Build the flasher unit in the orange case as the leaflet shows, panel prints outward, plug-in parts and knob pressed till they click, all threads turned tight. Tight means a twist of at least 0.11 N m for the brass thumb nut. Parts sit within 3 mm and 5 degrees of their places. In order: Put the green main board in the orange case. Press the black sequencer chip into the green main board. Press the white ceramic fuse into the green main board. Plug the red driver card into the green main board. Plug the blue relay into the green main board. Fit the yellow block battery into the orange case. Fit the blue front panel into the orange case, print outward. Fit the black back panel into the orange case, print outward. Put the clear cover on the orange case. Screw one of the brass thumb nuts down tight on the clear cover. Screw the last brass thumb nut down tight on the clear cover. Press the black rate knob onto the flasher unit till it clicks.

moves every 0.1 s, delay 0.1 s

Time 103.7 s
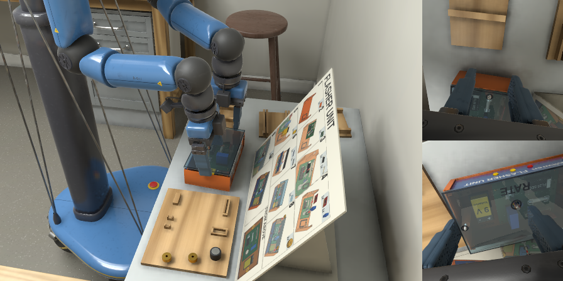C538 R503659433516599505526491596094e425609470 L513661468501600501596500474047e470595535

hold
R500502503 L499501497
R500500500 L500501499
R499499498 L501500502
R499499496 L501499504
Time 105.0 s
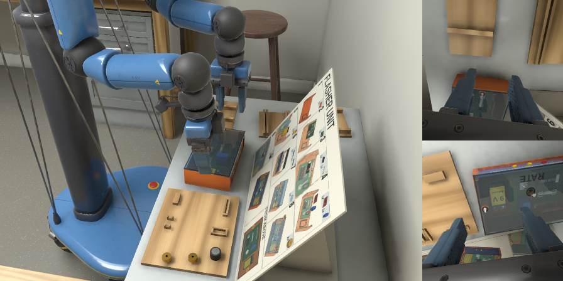C538 R501652418513599507513492599055e432609464 L520648481511599492596488475047e466602548

R491500446496484504500 L528481547489489489500
R492500444496484504500 L529481547488485490500
R492501444496484504500 L526483542488483492500
R491501445496484504500 L522486535489482494500
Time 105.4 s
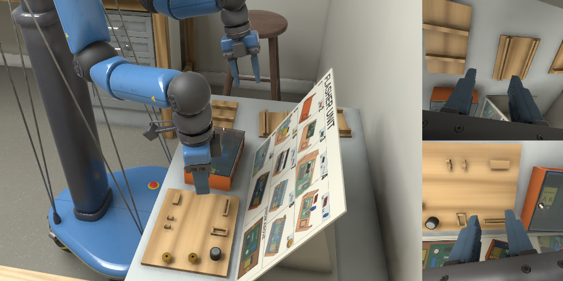C538 R497652394506600504489497599030e441606451 L532640501528594479596471499047e458607563

R492503447496485504500 L516490525491486496500
R493505452497487503500 L510494516494492497500
R494508463498490503500 L504497507
R496511474498493502500 L501499502500499500500
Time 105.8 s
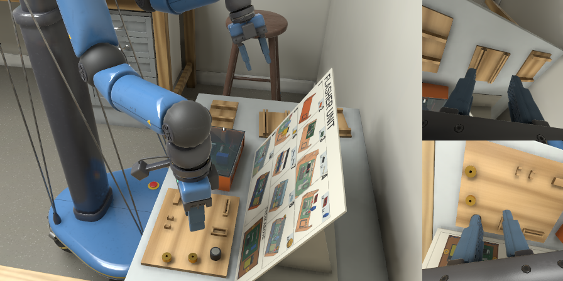C538 R494654373501600501469499595030e447600438 L537637508535590474594468515047e455608568

R498511486498496501500
R500508496 L500500500
R500504500
R500501500500500500500
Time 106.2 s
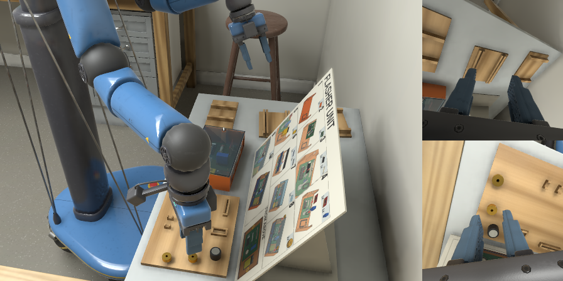C538 R493658370500600500466500594030e448599436 L537637508535590475594468516047e455608568

hold
hold
R501504500
R501509500
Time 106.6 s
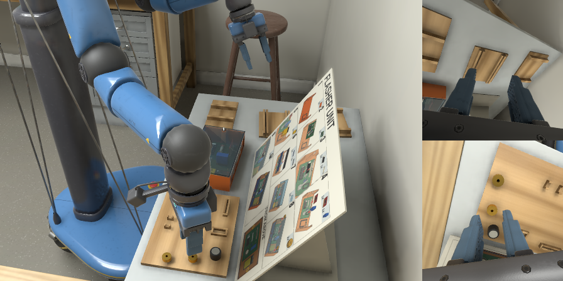C538 R493659369500600500466500594030e448599436 L537637508535590475594468516047e455608568

R501515500
R501519500
R501519500
R501516500
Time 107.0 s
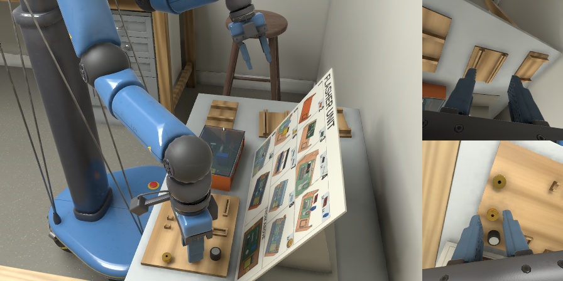C538 R494665369500600500466500594030e449599435 L537637508535590475594468516047e455608568

R500510501
R500505501
R500502500
hold
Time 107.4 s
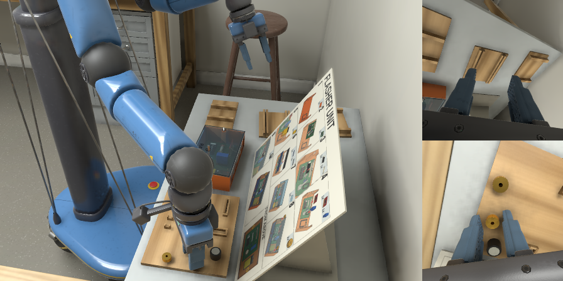C538 R494669370500600500466500594030e449599435 L537637508535590475594468516047e455608568

hold
R500499500500500500470
hold
hold
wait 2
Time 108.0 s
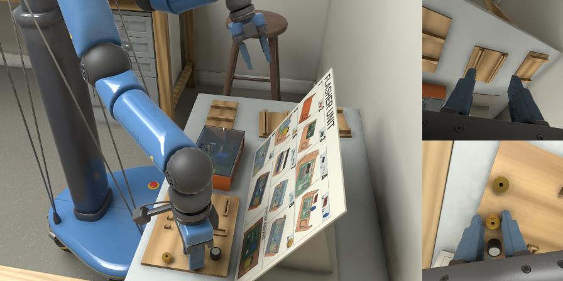C538 R494669369500600500466500594016e449599435 L537637508535590475594468516047e455608568

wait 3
R499499500
R499496500
R500489500
R500479500
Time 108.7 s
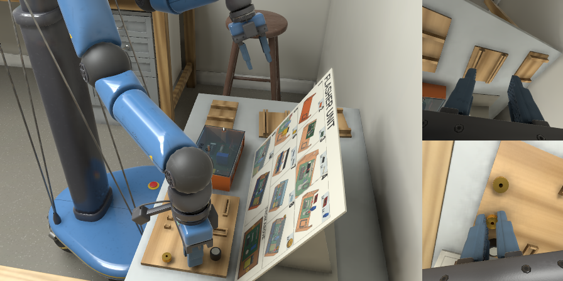C538 R494667369500600500466500594016e449599435 L537637508535590475594468516047e455608568

R500472503500497500500
R501469507500493500500
R502472515500485500500
R503479524500475500500
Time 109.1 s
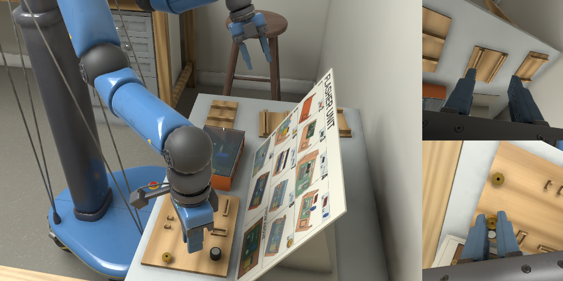C538 R494656371500600499458501591016e448600438 L537637508535590475594468516047e455608568

R503489532501467500500
R505495538501460500500
R505499541500456500500
R505500542500456500500
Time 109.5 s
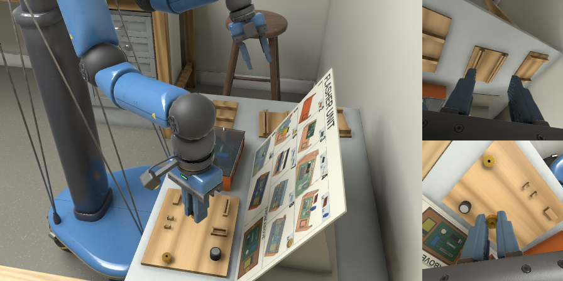C538 R496651389500600500413500549016e444605448 L537637508535590475594468516047e455608568

R505500542500456500500
R505500541500455500500
R505501541501455500500
R505501541501456500500
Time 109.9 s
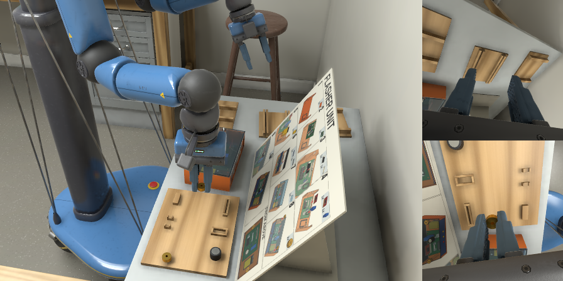C538 R498651405500600499400500491016e439607458 L537637508535590475594468516047e455608568

R504501538500460500500
R503501533500465500500
R503502524501474500500
R502503515501484500500
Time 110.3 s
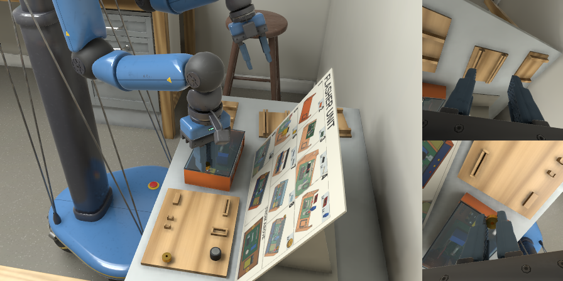C538 R500652422500600500424500435016e434608464 L537637508535590475594468516047e455608568

R501502507500492500500
R500501503500497500500
hold
hold
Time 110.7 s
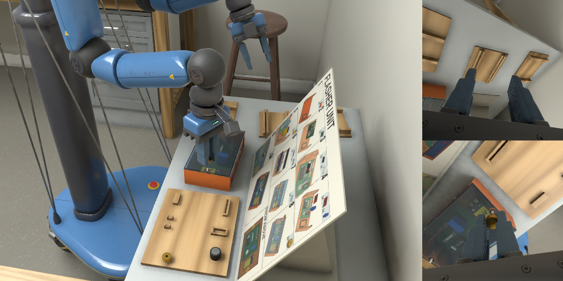C538 R501653424500600500429500429016e433609465 L537637508535590475594468516047e455608568

R500502499
R500506499
R500508500
R500509500
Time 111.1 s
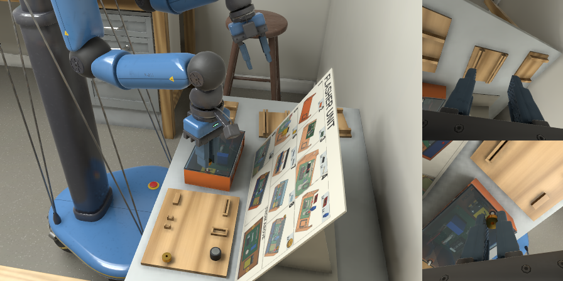C538 R501655424500600500429500430016e433609465 L537637508535590475594468516047e455608568

R500507500
R500504500500504500500
R500502500500525500500
R499503500500547500500
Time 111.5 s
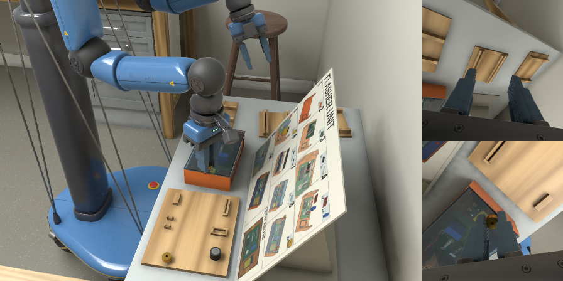C538 R501657424500600500418500442016e433609465 L537637508535590475594468516047e455608568

R500503500500556500500
R500503500500558500500
R500501500500558500500
R500502500500558500500
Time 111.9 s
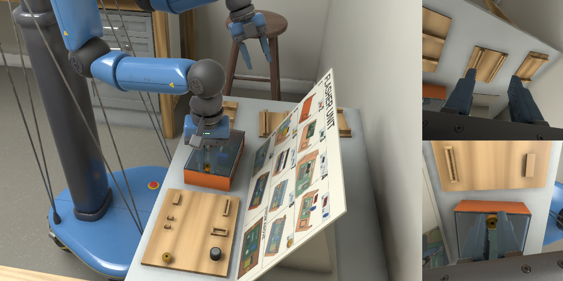C538 R501658424500600500407500536016e433609465 L537637508535590475594468516047e455608568

R500502500500558500500
R500502500500558500500
R499502500500558500500
R499502500500559500500
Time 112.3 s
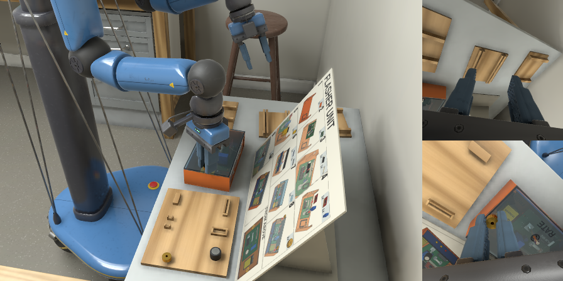C538 R501658424500600500469500595016e433609465 L537637508535590475594468516047e455608568

R499502500500559500500
R499502501500558500500
R499502501500558501500
R499502501500558501500
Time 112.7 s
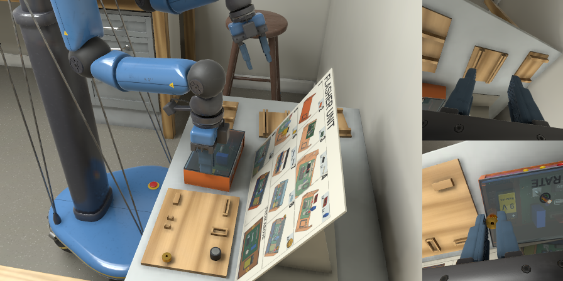C538 R501658423500600500555500584016e433609465 L537637508535590475594468516047e455608568

R499502501500558500500
R499502502500558500500
R499502502500558500500
R499502502500558500500
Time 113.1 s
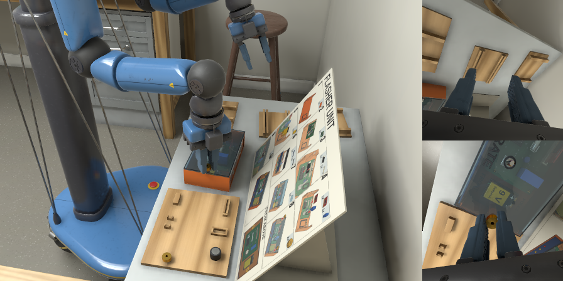C538 R501658423500600499600500510016e433609465 L537637508535590475594468516047e455608568

R500502502501559500500
R500502502501559500500
R500502502500558500500
R500502502500558500500
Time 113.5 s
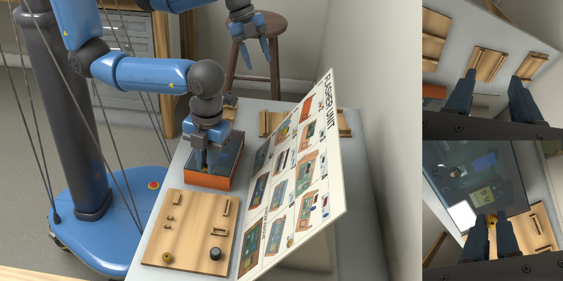C538 R500658423500600500577500437016e433609465 L537637508535590475594468516047e455608568

R501502502500558500500
R501502502500558500500
R501502501500558500500
R501502501500554500500
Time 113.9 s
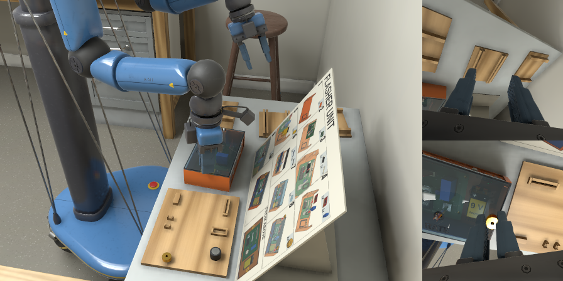C538 R500658423499600500489500401016e433609465 L537637508535590475594468516047e455608568

R501502501500534499500
hold
R501502501500501500500
hold
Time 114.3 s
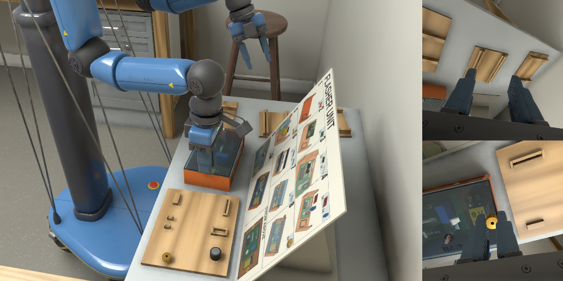C538 R500658424500600500470500405016e433609465 L537637508535590475594468516047e455608568

R500500500500500500500
hold
hold
hold
R500500500500500500511
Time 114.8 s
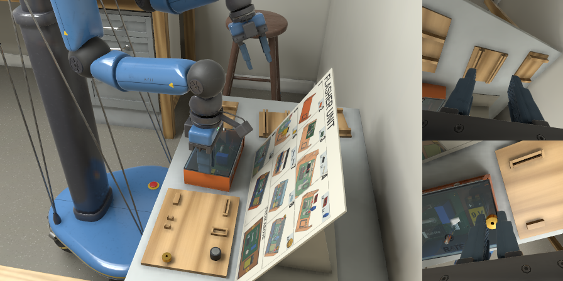C538 R500658424500600500469500405016e433609465 L537637508535590475594468516047e455608568

hold
hold
hold
hold
hold
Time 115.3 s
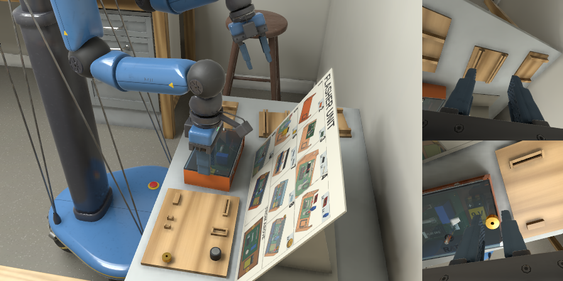C538 R500658423500600500469500405027e433609465 L537637508535590475594468516047e455608568

R500500500500498500500
R501500501500480500500
R501500501500458500500
R501500501500448500500
